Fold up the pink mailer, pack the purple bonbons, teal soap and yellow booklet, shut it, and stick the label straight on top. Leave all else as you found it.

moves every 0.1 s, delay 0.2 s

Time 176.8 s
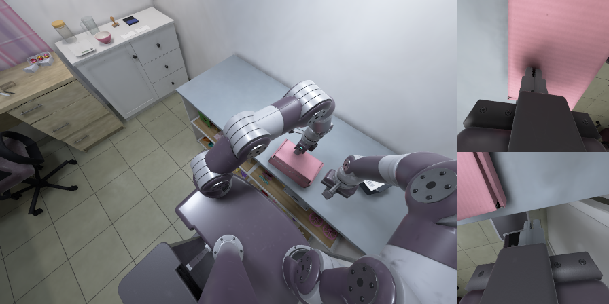C563 R603660283513599488572483433004e575547256 L589677337500600500432500427005e546568317

hold
R501500501
hold
L498509498
L498501498
R503501502503500505500 L498491499
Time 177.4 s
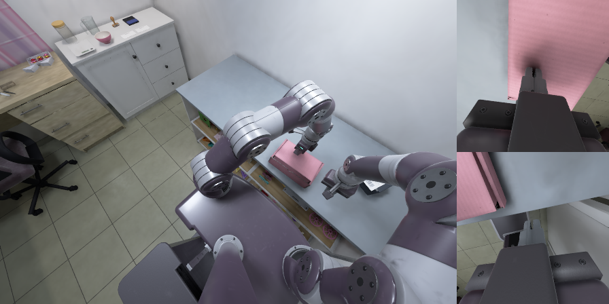C563 R603660283513599488572483433004e575547256 L589677337500600500432500427004e546568317

R506503505510500513500 L498480499
R509505508515499518500 L491477502498490498500
R511507511518499518500 L478483509495473496500
R510512515521498513500 L468490516492460495500
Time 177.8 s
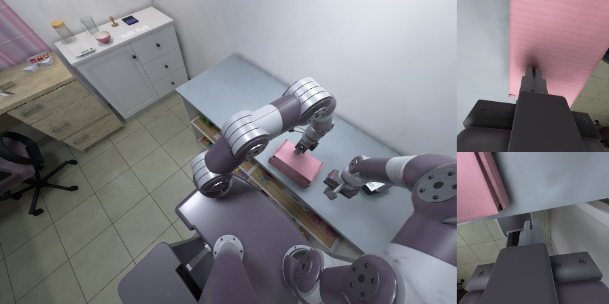C564 R604661283504600494573493432004e578547254 L588673336500600500432500427005e544565315

R507518518523498504500 L466492518491455494500
R505523518523498496500 L466492518491455493500
R503525516522498490500 L466492517491456493500
R502527515522499487500 L469497514491459492500
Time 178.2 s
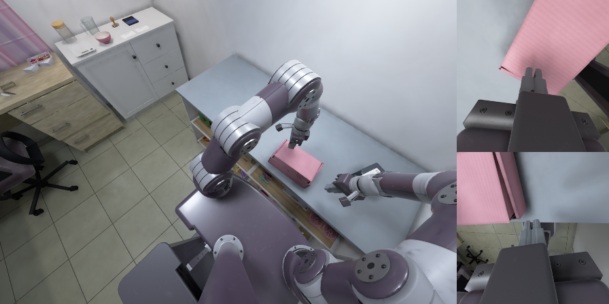C564 R608666289485597522573525437004e588553251 L577668342509599492475495403005e533558321

R501530515522499486500 L472503510493463489500
R498532514518499488500e484548487 L477512505497469486500e484500502
R494533512512500491500 L482520499500475484500
R494529509506500495500 L486528495503480483500
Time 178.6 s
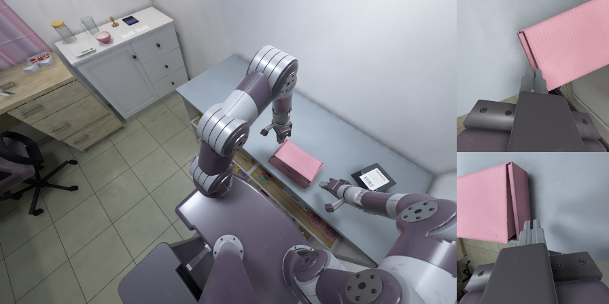C564 R610678296499587550579531447004e584568245 L564667348528596491532481407005e521554325

R496516504 L489533491505483481500
R497504500501500499500 L492536489506486483500
R497499499 L498536490504492489500e497540494
L503530493502496495500e512527510
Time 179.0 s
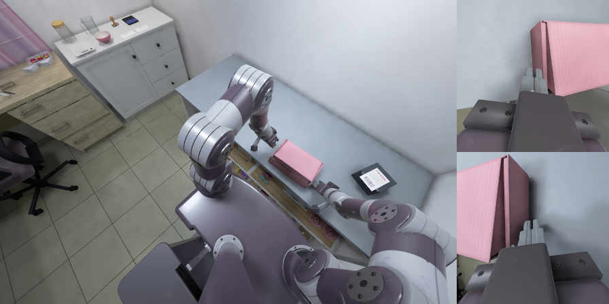C564 R609689300505581559582531451004e583580246 L558677346551586504554472421005e510565320

L504517497501499499500
hold
hold
hold
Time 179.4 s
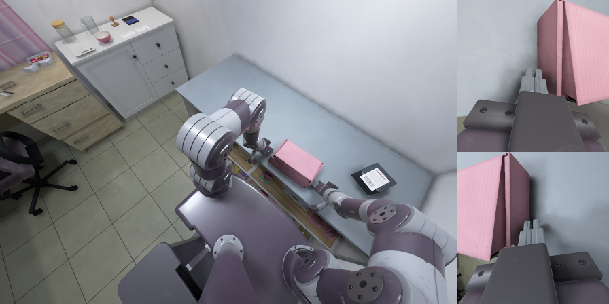C564 R609689300506580559582530451004e583580246 L558690343558580512557469424005e511577320

hold
hold
R499500499 L501500501
hold
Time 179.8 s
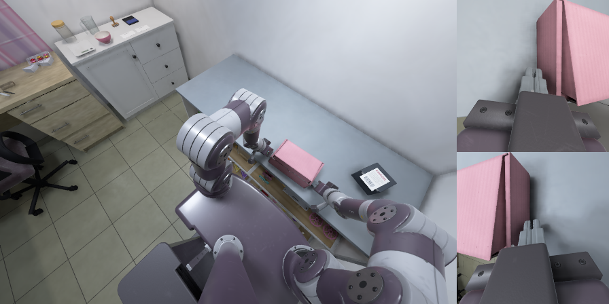C563 R609689300506580559582530451004e583580247 L558689343558580512557469424005e511577320

R498499499 L500499500
hold
R499499499
L500499499
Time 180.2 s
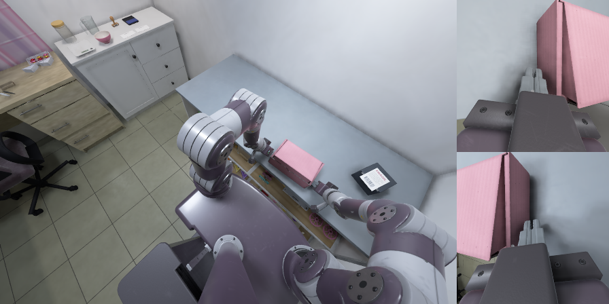C563 R608689300506580559582531451004e583580246 L558690343558580512557469424005e511577320

R497499502 L503499496
R494499505 L507499493
R493499504 L506500493
R495500502 L504500495
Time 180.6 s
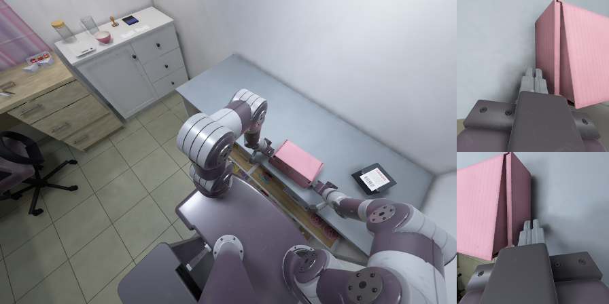C563 R607689301506580559582531451004e583579247 L559689342558580512557469424005e511577320

hold
L501500497
R498500501 L501500498
hold
hold
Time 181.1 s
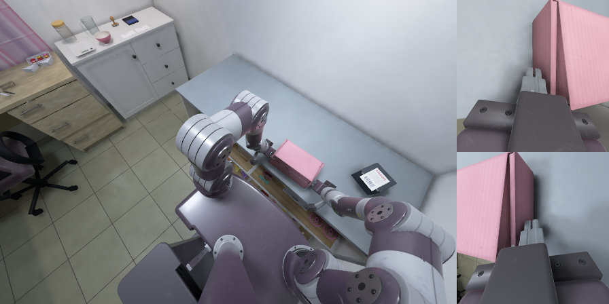C563 R607689301506581559582530450002e582579247 L560689342558581512558470424003e512577318

hold
R498497502498500502500 L502497498498500502500
R499493503495500504500 L503493498495500505500
R499489504491500506500 L504489500493500508500
R500487504489500508500 L504487501491499510500
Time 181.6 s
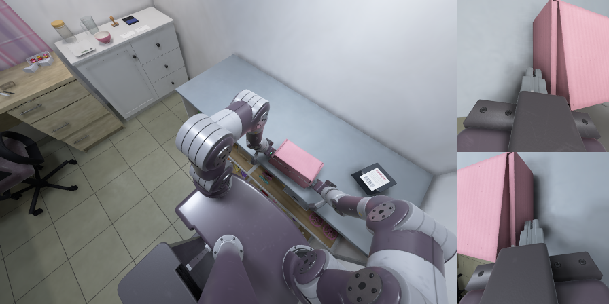C563 R607688301505582557581530449002e582578248 L560689342556582511559470425003e512576318

R501485505488501509500 L505485502490499511500
R502485506487501509500 L506484502489499512500
R503485507486500509500 L507484504489500513500
R503485508485500509500 L508485504489500513500
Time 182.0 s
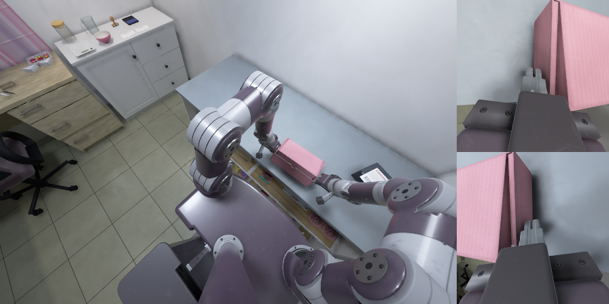C563 R608683303497591542577529443002e588569256 L561683343542591502565472430003e519567323

R504486508485500510500 L508487504489500513500
R504486508486500510500 L507487504489500513500
R504487507486500509500 L507487504489500512500
R504488507487500508500 L507488505490500512500
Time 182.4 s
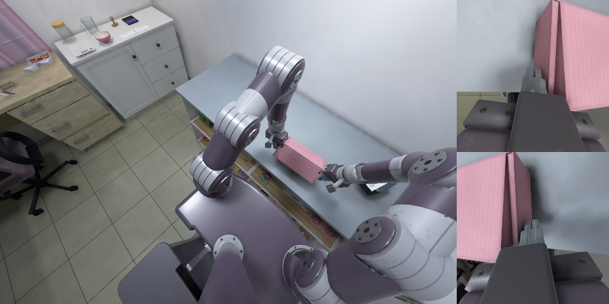C564 R610677305486597522573525437002e595560267 L564678346523597489571476434002e529558332

R504490508488499507500 L507489506491501511500
R505491508489499506500 L507491506492501510500
R503493506493500504500 L505494503495500506500
hold
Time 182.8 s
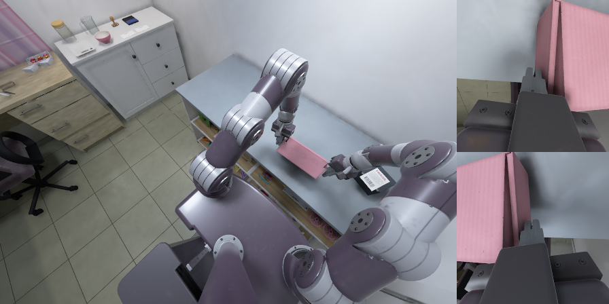C564 R613673308476597503571519433002e597563272 L566673349505597476574481436003e533560334

hold
R497498500501500501500
R498499501
hold
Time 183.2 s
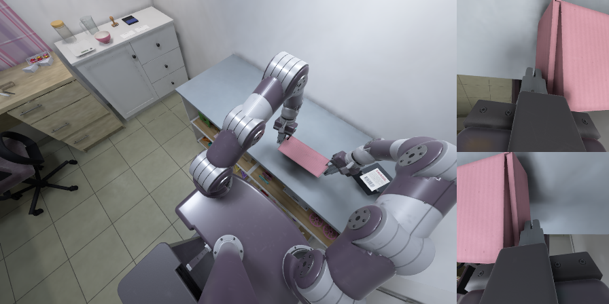C564 R614672309474597498571518432002e598566273 L567673350501597474575482437003e534563334

hold
hold
L501498498
R497499500502501500500 L500499498
R495502498506501498500 L498502495502500495500
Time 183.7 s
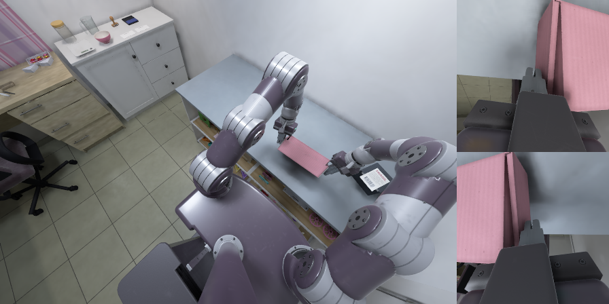C564 R614672309474596498571518432002e598566273 L567673350501597474575482437003e534563334

R493505495510500496500 L496505492505499491500
R490507493514500494500 L494507490508499487500
R489509492515500493500 L493509489509499485500
R489510493516500492500 L494510489510500485500
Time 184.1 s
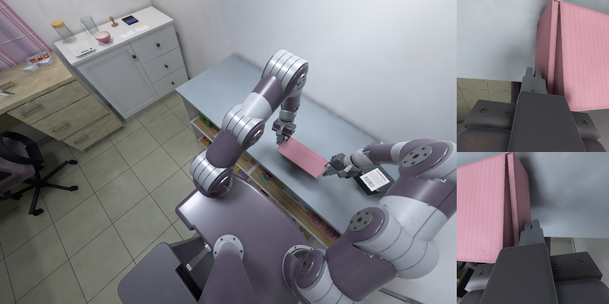C564 R613673308477597504571520433002e597564271 L566674348507597477574480436003e533561334

R490511494516500492500 L494511490510500486500
R491512494516500492500 L494513491510500486500
R491513494516499492500 L494513491510501485500
R491514494516499492500 L495514491510502485500
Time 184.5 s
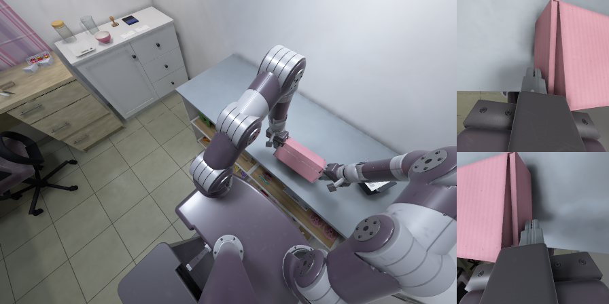C564 R610678305488596526574526438001e596560267 L564679345527596491570474433002e529558332

R492514495515499492500 L496513491509502485500
R493513497514498493500 L498512493509501487500
R494511499512498494500 L499511495508501489500
R496509500510499496500 L500509496506501491500
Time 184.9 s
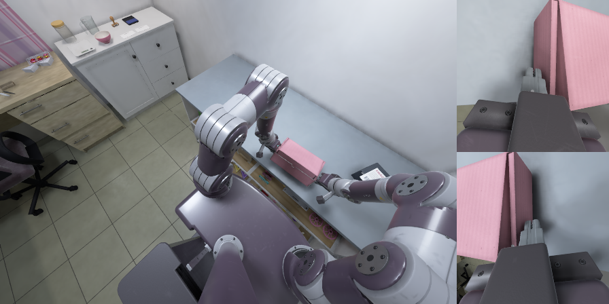C563 R608684302500589545578529444002e589568257 L561685343545589504563471428002e521566326

R496506500508499497500 L501506497504502493500
R496504500506498498500 L501504498503501495500
L501502497502501496500
R497500501502499499500
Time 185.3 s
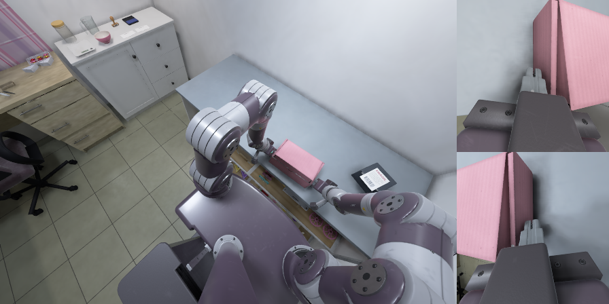C563 R607688302505582557581530449002e585576251 L560689342556582511559470425003e517574324

hold
hold
hold
R503497497 L496496503
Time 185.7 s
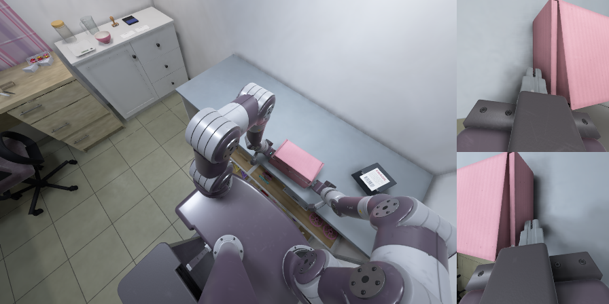C563 R607689301506580559582530451002e584578249 L560690342558580513558470424003e516575323

R508493492500499501500 L491491507
R507481490498500501500 L492478508499502501500
R503471490494501502500 L497468506498504505500
R500470489488502504500 L504465505496508509500
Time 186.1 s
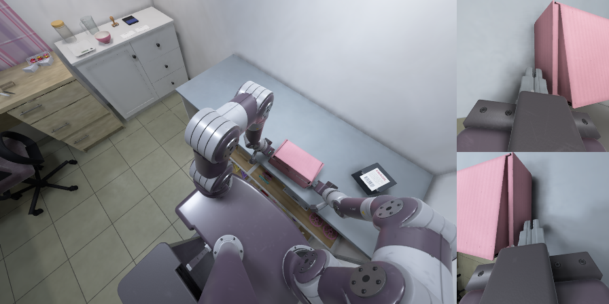C564 R608688300506580559582530451004e586577249 L559688343558580512557470424005e515574324

R498475487483502506500 L508469507495511514500
R498479485481502506500 L509472509495513516500
R499483486482502504500 L509478508497513514500
R498487489485502502500 L508486503499512510500
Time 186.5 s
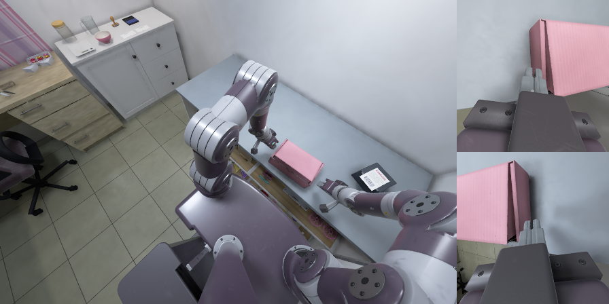C563 R609676296503589546579527445004e587562250 L560675346549587503553473419005e516560326

R496488490487502501500 L507490500500511507500
R495488490487502500500 L507490499501511506500
R495489491488501500500 L508490499500511506500
R495490491488501499500 L508492500500511507500
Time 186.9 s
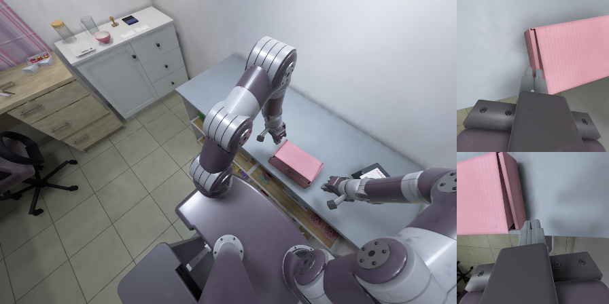C564 R608670290500597526576516438004e590550257 L563668348534594494542479412005e522551329

R495488490486502497500 L509494499502513506500
R495486489485502493500 L511496496503515505500
R495484489484502491500 L513497494503517504500
R496484491485501491500 L513498494503518504500
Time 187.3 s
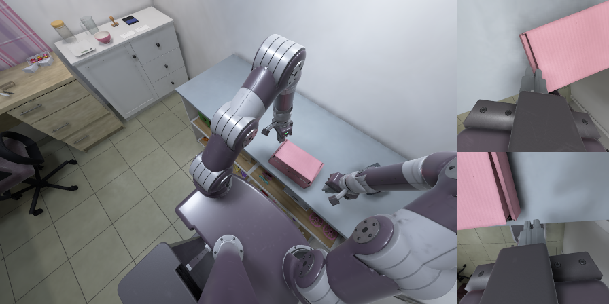C564 R606665287502600508575504434004e586544260 L567665348524597490528484405005e526550327

R498489494490501494500 L519499492505524504500
L525501489506530504500
R500499499499500500500 L530501487507534505500
L530501487507535505500
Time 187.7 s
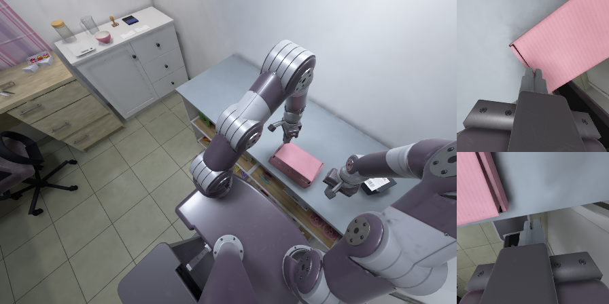C564 R605660284513599489573483434004e580542262 L573665346515598490501490401005e532552325

L528505487507535504500
L526509487507534504500
L518518489505524503500
L508525492503513501500
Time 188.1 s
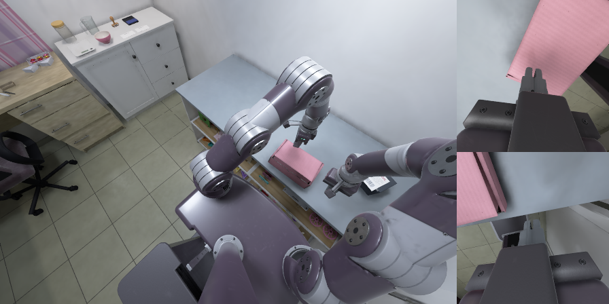C564 R604660284513598488573483434004e579542262 L585666341503600495453497412005e541558320

L501519496
L498507498
L498500499500500500500
hold
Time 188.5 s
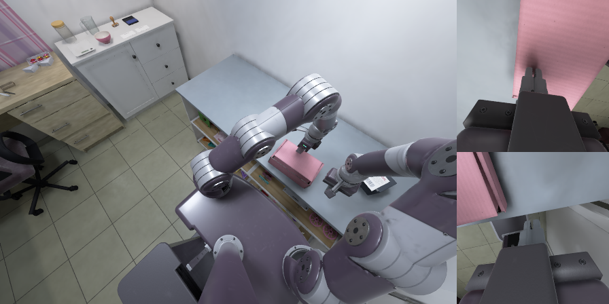C564 R604660284513598488573483434004e579542262 L591674337500600500433500426005e547565317

hold
hold
hold
L498499499
L497499499
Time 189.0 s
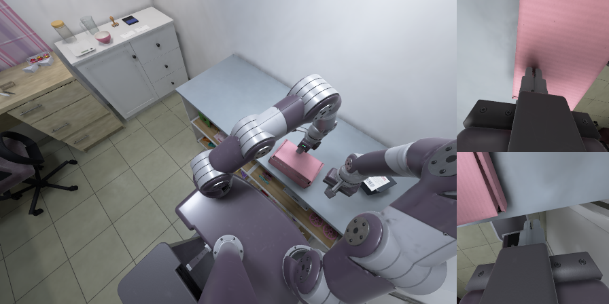C564 R604660284513598488573483434004e579542262 L590674337500600500433500426005e548565317

hold
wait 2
L499500499
L498502499
L498504499
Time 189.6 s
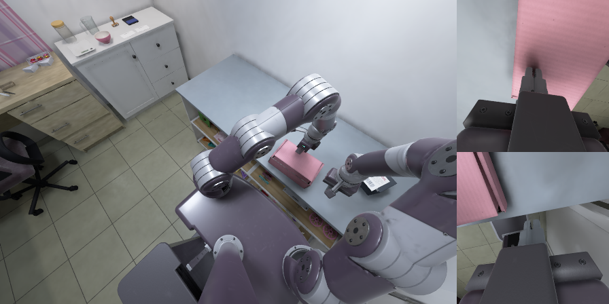C564 R604660284513598488573483434004e579542262 L590674337500600500433500426005e548565317

L498505500
L498504500
L498503499
L498505499
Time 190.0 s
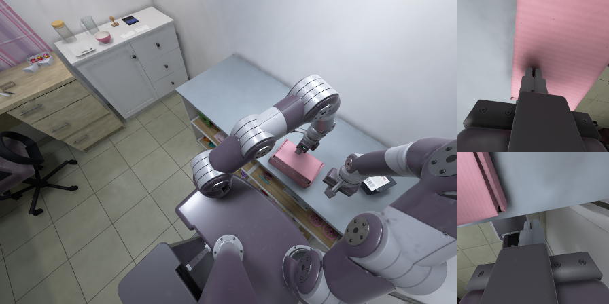C564 R604660284513598488573483434004e579542262 L590676337500600500433500426005e548566318

L498506499
L499507500
L499507500
L499506500
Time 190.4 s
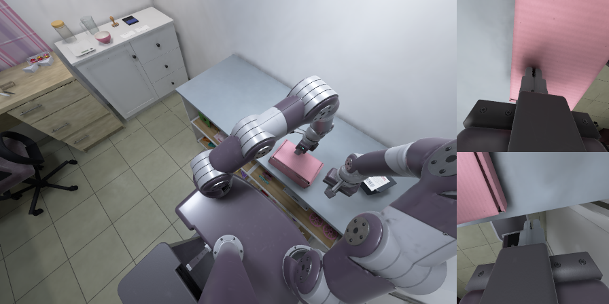C563 R605660284513598488573483434004e579542263 L589678337500600500433500426005e548567318

L499505500
hold
hold
R508499504512509500508 L498494500
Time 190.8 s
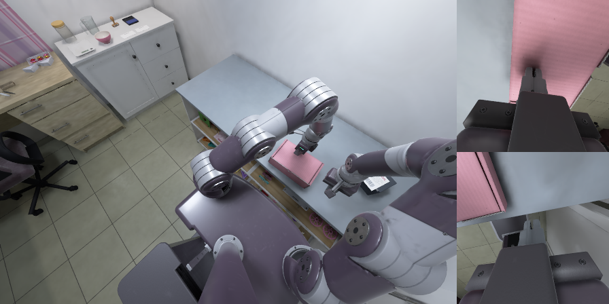C563 R605660284513598488573483434004e579542263 L590679337500600500433500426004e549568319

R516497508524518499516 L498482499
R520495508526521497500 L500470499
R520494507523521495507 L499464498500500499512
R516495506519519494500 L491470501
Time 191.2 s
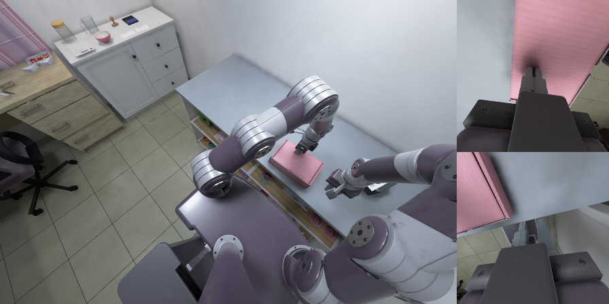C564 R608660285512599503565494424020e581540258 L589676337500600500433500426005e548565317

R514496506515516494500 L482479504
R513497505512515494500e495508489 L476484506e492490501
R514498505513515494506 L473484507500500501513
R517498504518520494500 L465481508
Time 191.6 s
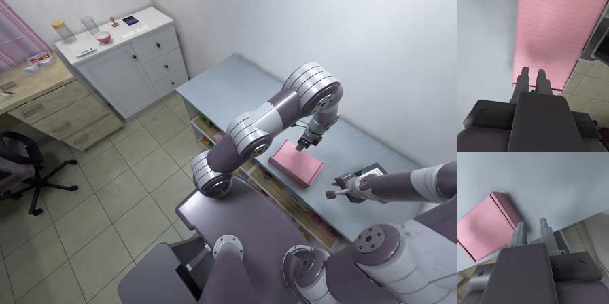C563 R615658289523594526542515410027e584540255 L586664338501600500433501426017e542556316

R520497504522523495505 L465478508
R522498505523523496500 L478487505
R523500506524522496505
R524502505524521497500 L499500500
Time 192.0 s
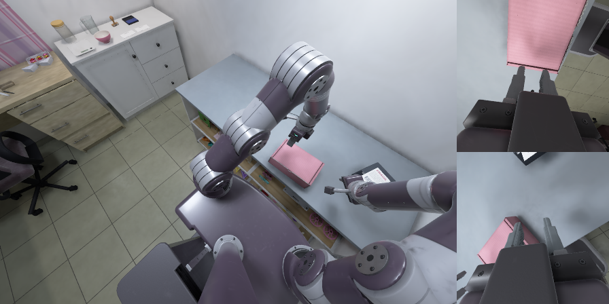C563 R623656291539583539519535408038e584543252 L574656341501600500433501426030e532547317

R523503503524521499503
R522503502524520501500
R521503502524519501503
R521505502522520501500
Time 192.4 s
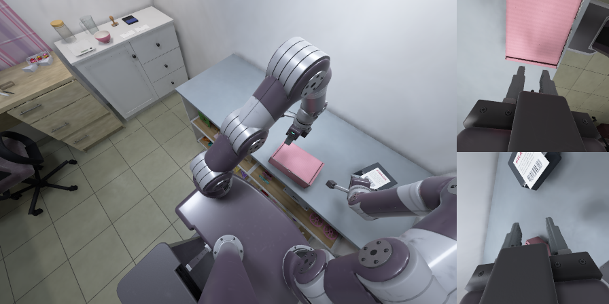C564 R633657293556566550493564423046e591550255 L572655342500600500433500426030e531546316

R522507502519523501500
R522509502518526500500
R520511501516529500500
R520512500515533499500
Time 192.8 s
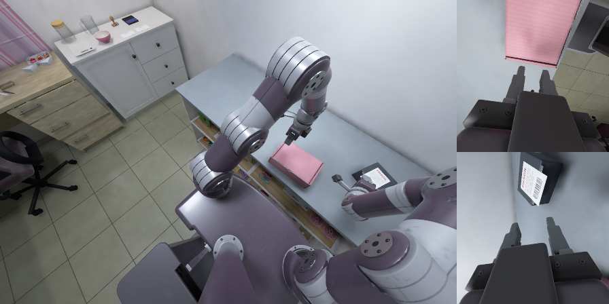C563 R643658294570551550473584452049e597560260 L572655342500600500433500426030e531546317

R517511500512531498500
R508508500507519499500
hold
hold
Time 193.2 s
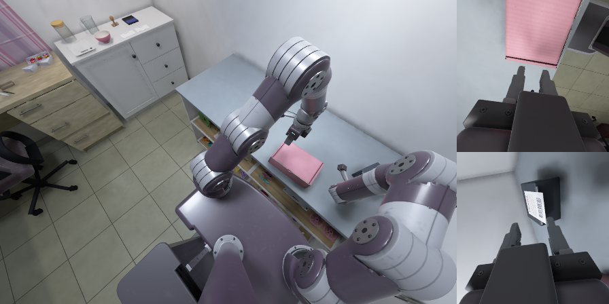C564 R653663294588541525461591486049e595571271 L572655342500600500433500426030e531546316

R499500500500500500500
R499500500
R500502501501500497490
R504512503503500488500
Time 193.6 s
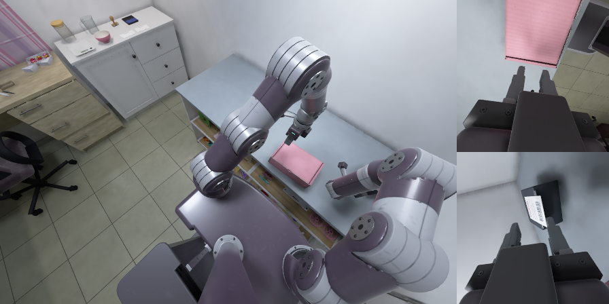C563 R653664294589541521460591491049e594572273 L572655342500600500433500426030e531546316

R508520506504500481491
R510522506504500479500
R511517505504500482500
R512510503503500489500
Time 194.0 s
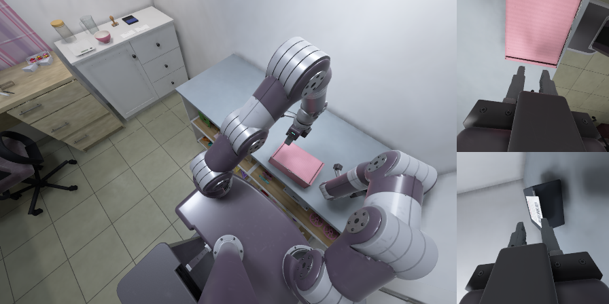C563 R655668296594527522474596494030e596585277 L572655342500600500433500426030e531546316

R514503503502499495496
R515501503501499497500
R513500503500500498474
R508499502500500499500
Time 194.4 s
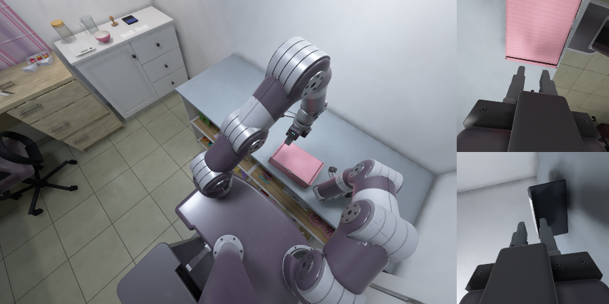C564 R661674298597509522491600498026e599600278 L572655341500600500433500426030e531546316

hold
hold
R499497499
R497488499
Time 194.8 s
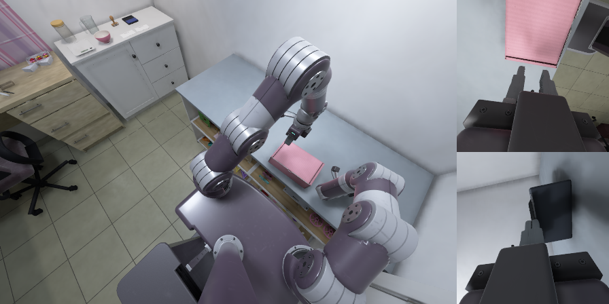C564 R665674299597507523493600498000e601602278 L572655342500600500433500426030e531546316

R496479499
R496475499
R496475499
R496475499
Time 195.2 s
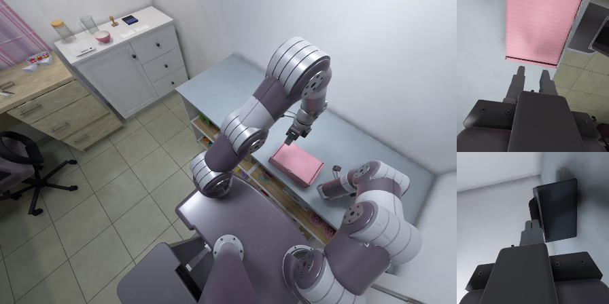C564 R664670299597507523493600498000e600598277 L572655341500600500433500426030e531546316

R497478499
R498487499
hold
hold
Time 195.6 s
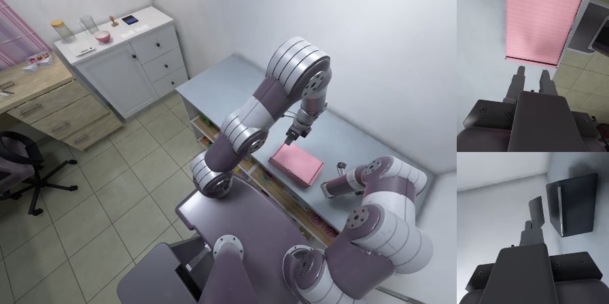C564 R662660298597507523493600498000e598588276 L572655342500600500433500426030e531546316

R484496509498486500500
R468493518496471500500
R459492521495464501500
R457493521495463501500
